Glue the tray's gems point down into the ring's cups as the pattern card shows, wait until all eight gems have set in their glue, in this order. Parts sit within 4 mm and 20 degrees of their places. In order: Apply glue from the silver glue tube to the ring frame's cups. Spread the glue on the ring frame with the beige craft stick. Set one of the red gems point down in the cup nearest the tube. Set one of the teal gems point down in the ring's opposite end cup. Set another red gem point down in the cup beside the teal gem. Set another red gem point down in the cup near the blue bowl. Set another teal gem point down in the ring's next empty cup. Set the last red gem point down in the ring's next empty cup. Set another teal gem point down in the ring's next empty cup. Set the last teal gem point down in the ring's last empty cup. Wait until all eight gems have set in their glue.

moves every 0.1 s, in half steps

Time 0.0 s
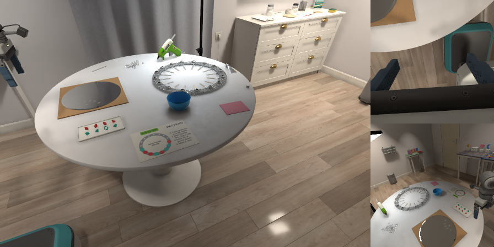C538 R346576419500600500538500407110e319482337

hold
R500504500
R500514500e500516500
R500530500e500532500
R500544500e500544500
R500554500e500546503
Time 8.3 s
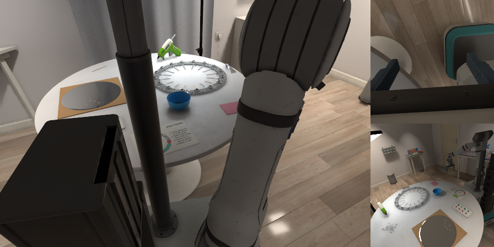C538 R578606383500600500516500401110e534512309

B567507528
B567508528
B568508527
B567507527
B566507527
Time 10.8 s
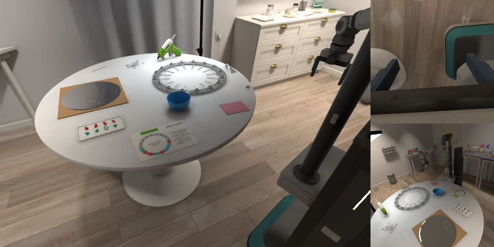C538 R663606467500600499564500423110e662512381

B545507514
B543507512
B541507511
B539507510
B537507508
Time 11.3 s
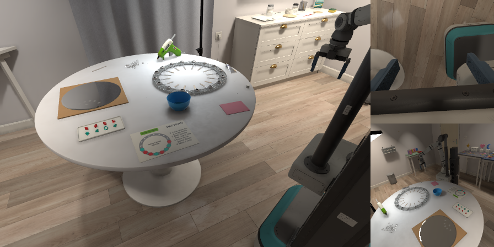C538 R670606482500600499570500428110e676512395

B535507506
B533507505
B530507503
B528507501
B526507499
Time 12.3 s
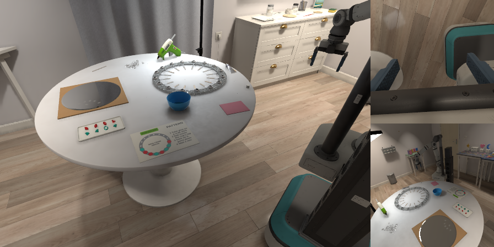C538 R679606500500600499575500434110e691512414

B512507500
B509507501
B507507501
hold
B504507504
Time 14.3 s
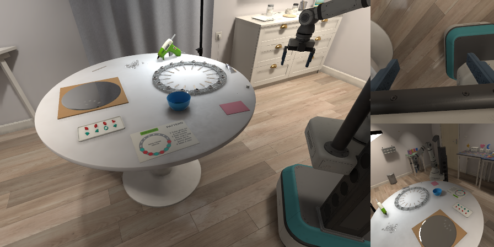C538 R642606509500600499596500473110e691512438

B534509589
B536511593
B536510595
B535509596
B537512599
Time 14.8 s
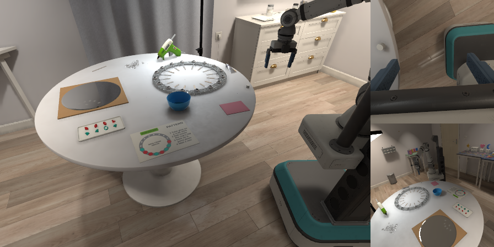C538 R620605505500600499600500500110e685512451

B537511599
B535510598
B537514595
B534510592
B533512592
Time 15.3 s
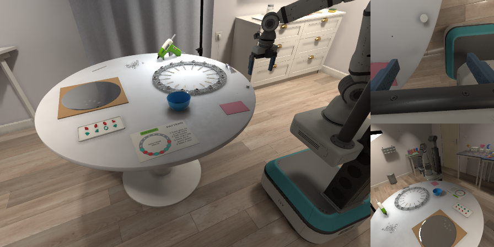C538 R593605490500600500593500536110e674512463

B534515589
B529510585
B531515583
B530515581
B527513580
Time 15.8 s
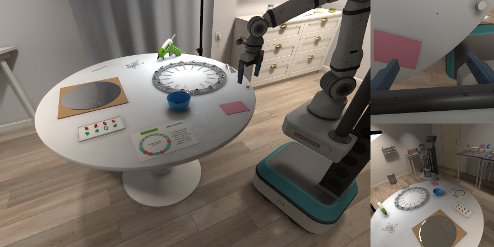C538 R574606471501600500578499563110e661513470

B528516576
B526515575
B526516573
B527518567
B524516562
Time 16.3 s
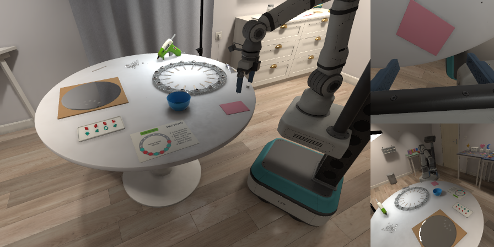C538 R565606451501600500560499580110e650512472

B524518555
B523518549
B521517542
R502498501 B519517535
B516517529
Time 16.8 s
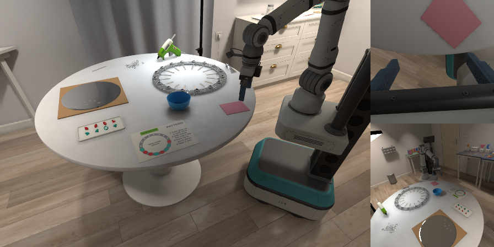C538 R562606437501600500544500590110e641512472

R500500503 B513517522
B511518514
B508518510
B505518505
hold
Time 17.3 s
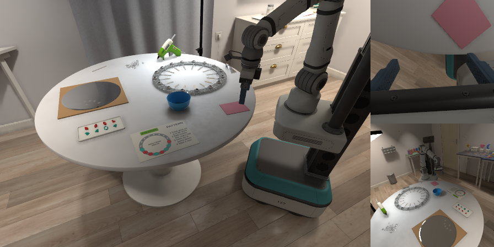C538 R561606433501600500539500592110e638512472

hold
hold
R495500516500498500478 B500500500
R490500537500496500500
R483502567500488500500
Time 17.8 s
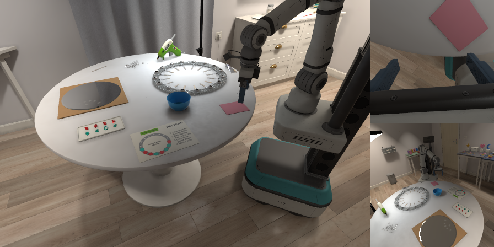C538 R560606435501600500538500592110e638512473

R478504588500476500500
R474504607500464500500
R472504616500456500500
R474504620502448501500
R478504618502444501500
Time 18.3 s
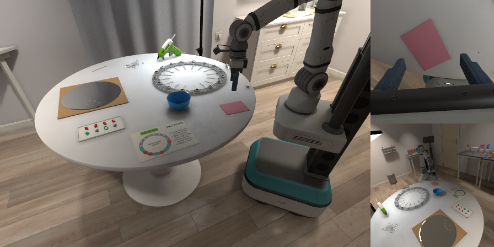C538 R553607462501600499507501600088e638512478

R485504615502440501500
R492504616503438500500
R500504614503436500500
R507504612503436500500
R514504609502434501500
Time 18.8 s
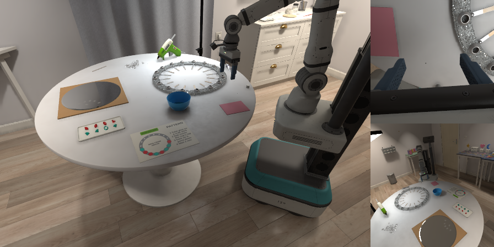C538 R552608491501600499455501589088e637512482

R518504607502434501500
R520504609500434500500
R520504609501434498500
R522504608503434500500
R525502608503434500500
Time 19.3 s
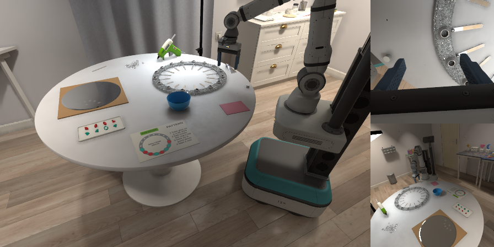C538 R556609515500600499417501556088e637512488

R526502611502436501500
R526504611500438500500
R529504613503440500500
R530504614503442500500
R531506620503446500500
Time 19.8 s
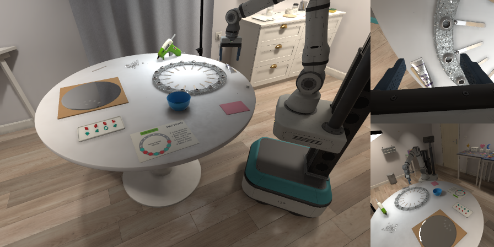C538 R564610545500600500400500500088e634514496

R530512618501450498500
R528528605501458498500
R520542584500468500500
R511546555502482501500
R504538528502492501500
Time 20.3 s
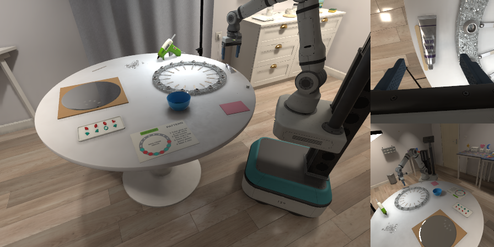C538 R570616568500600499405500469088e628518508

R501522508
hold
hold
hold
hold
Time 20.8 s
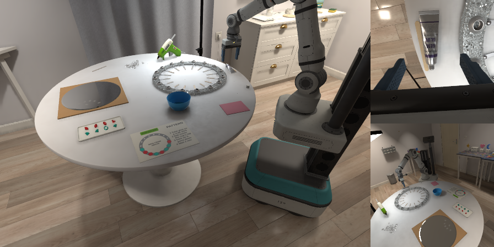C538 R570620570500600500406500467088e627519510

R501512498500502500470
R504528495500504500500
R505544494500506500500
R502548494500506500500
R501544496
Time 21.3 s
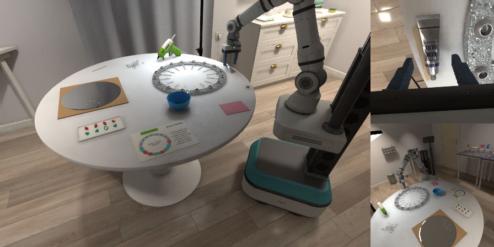C538 R571627569500600500404500470062e626520511

R500532500500502500500
hold
R500504500
hold
R500500500
hold
R500502500
R500508500
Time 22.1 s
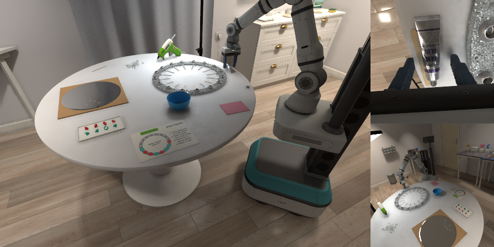C538 R571632569500600500404500471058e624521513

R500510500
R503510500
R501506498
R500506500
R499506502
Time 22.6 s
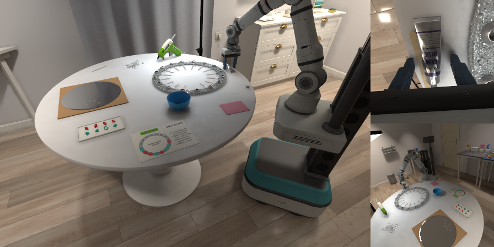C538 R571634569500600500404500471058e623521514

R500506500
R500504500
R500500500
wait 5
R501496498
R501494498500500500497
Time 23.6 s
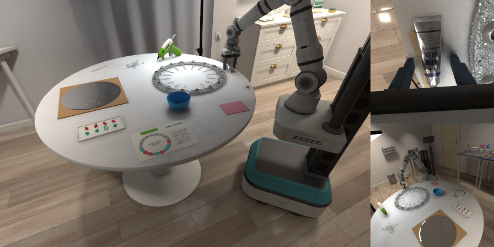C538 R571634569500600500404500471058e623521514

R500494500
hold
hold
hold
hold
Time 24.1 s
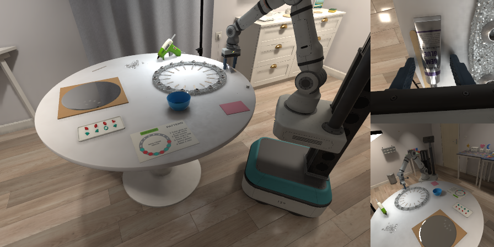C538 R571634569500600500404500471055e623521513

R500500500500500500497
hold
R500500500500500500497
hold
R500498500500500500497
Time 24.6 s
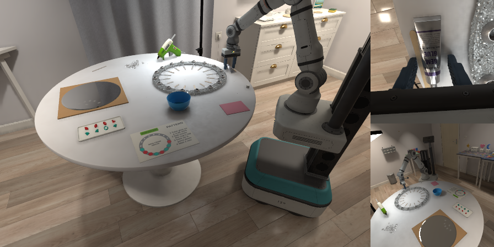C538 R571634569500600500404500471049e623521514

hold
R500500500500500500497
hold
R500500500500500500497
hold
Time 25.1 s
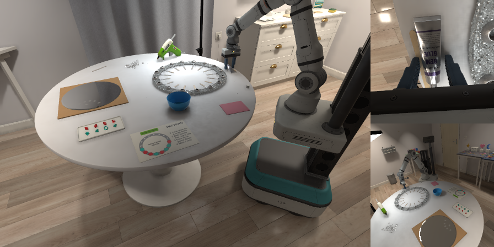C538 R571634569500600500404500471040e623521514

R500498500500500500497
hold
R501500498500500500497
hold
R500500500500500500497
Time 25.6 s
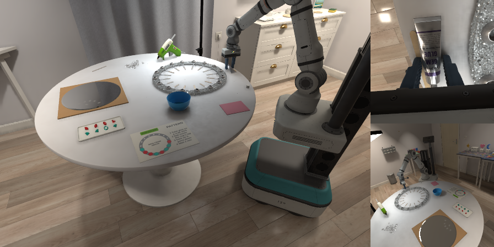C538 R571634569500600500404500471034e623521513

hold
R500500500500500500497
hold
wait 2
R500486500500502500500
R499470502499510504500
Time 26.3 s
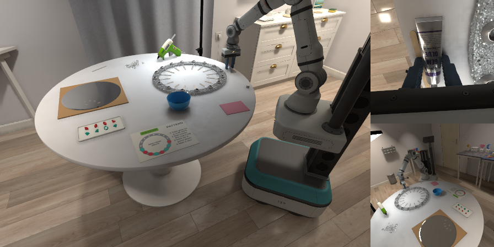C538 R571633569500600500404500472030e624521513

R492458501497530510500
R483458500493550520500
R473456503488568526500
R471452506483580530500
R469450512478584531500
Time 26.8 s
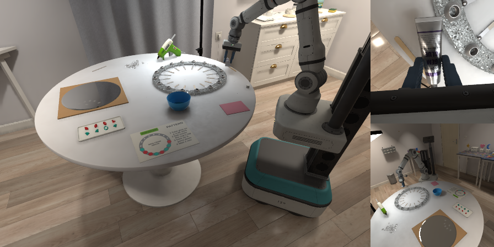C538 R566622570482598497403483518030e629518510

R471452519473584530500
R480466527467582528500
R488484533462582529500
R493504537457578528500
R494514538454574526500
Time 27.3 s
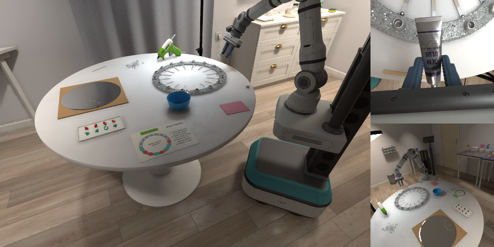C538 R561616577454588492446480582030e633518513

R498522536456564522500
R502526531461552519500
R503530520476532512500
R503530510489514505500
R503520502
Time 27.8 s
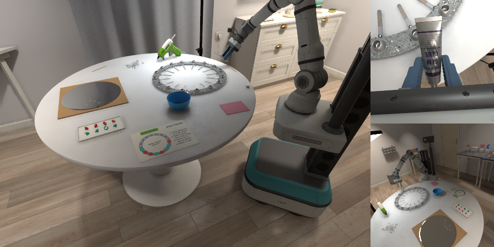C538 R562622583439579490483500599030e633522522

hold
hold
hold
R492502497500500500495
R485508497
R482514497
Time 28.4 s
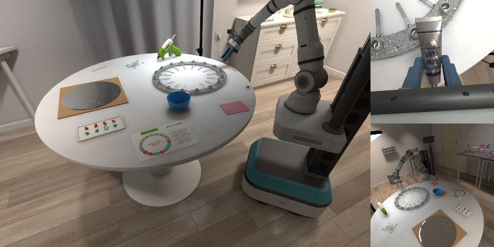C538 R560624583439579490484500599030e632522522

R487516498
R490512497
R494508498
hold
hold
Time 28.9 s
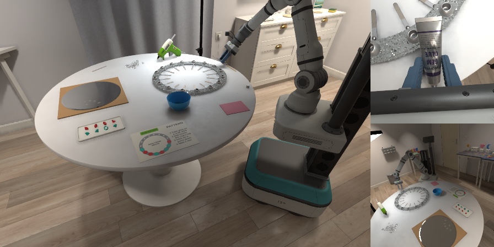C538 R558627582439579490484500599030e630524524

hold
R500500500500500500504
hold
hold
hold
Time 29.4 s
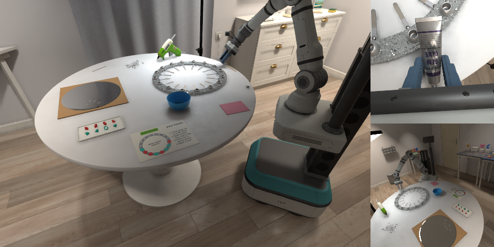C538 R558627582439579490484500599030e630524524

hold
hold
hold
hold
hold
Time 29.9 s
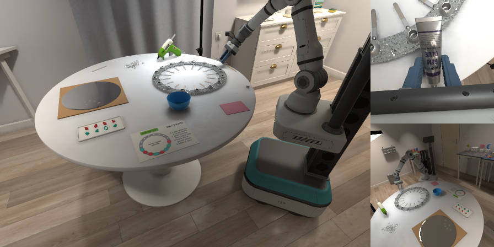C538 R558627582439579490484500599029e630524524

hold
hold
hold
hold
hold
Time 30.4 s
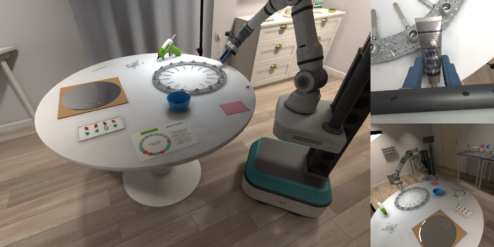C538 R558627582439579490484500599029e630524524

hold
hold
hold
hold
hold
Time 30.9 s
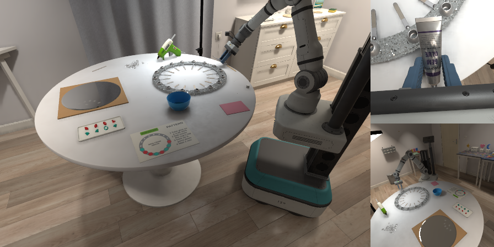C538 R558627582439579490484500599029e630524524

hold
hold
hold
hold
hold
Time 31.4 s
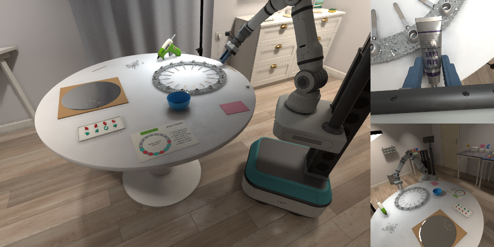C538 R558627582439579490484500599029e630524524

hold
hold
hold
hold
hold
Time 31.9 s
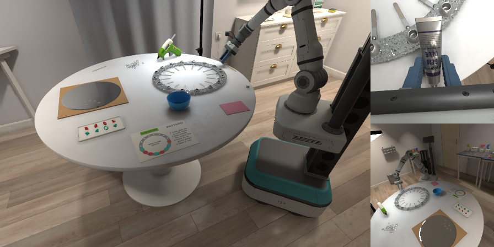C538 R558627582439579490484500599029e630524524

hold
hold
hold
hold
hold
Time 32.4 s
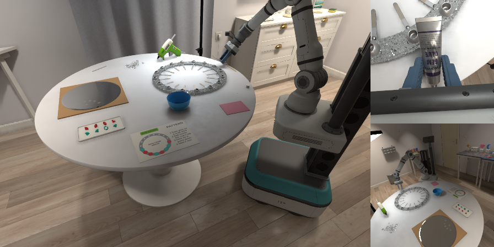C538 R558627582439579490484500599029e630524524

hold
hold
hold
hold
hold
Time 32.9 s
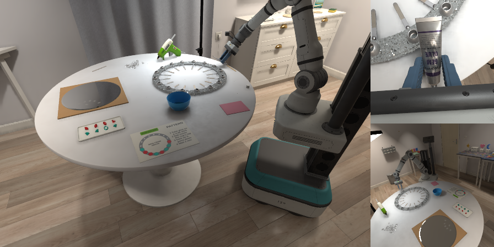C538 R558627582439579490484500599029e630524524

hold
hold
hold
hold
hold
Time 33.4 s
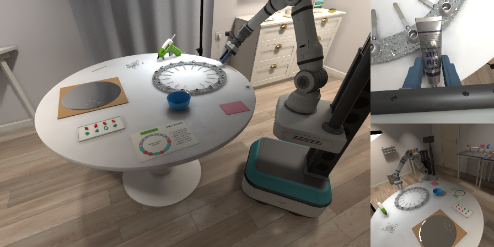C538 R558627582439579490484500599029e630524524

hold
hold
hold
hold
hold
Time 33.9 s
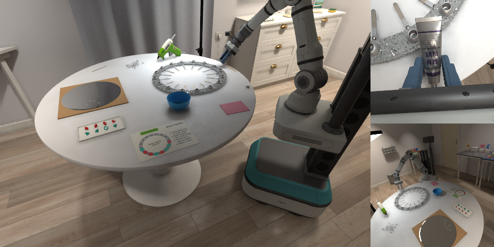C538 R558627582439579490484500599029e630524524

hold
hold
hold
hold
hold
